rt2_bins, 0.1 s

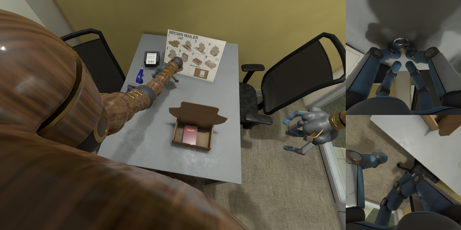R 557 -280 334, -6 26 -96, 96 29 3, 103, tips 0 -60 179, -25 0 113, 0 63 179, 14 0 154. L 722 568 26, -3 59 -81, -68 -61 -42, 22, tips 0 21 179, 21 0 178, 0 -21 179, -21 0 179. Base. Head 32 64. Camera 91 32 1004, 38 24 -90, 53 -85 0

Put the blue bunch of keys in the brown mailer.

0 128 128 128 128 128 128 120 128 128 128 128 128 128 128 128 128 128 128 128 128 122 128 128 128 128 223 128 129 128 128 128 128 128 128 128 128 128 128 128 128 128 128 128
